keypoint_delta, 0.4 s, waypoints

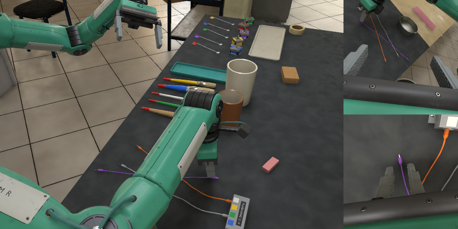R 106 633 576, 17 98 1, -10 3 -100, 24. L -89 400 851, 12 43 -90, -90 -34 -29, 110. Camera 676, 0 62 79, 100 0 0

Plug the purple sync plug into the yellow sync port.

R516528503479505495479502495 L500500500499500500500500500
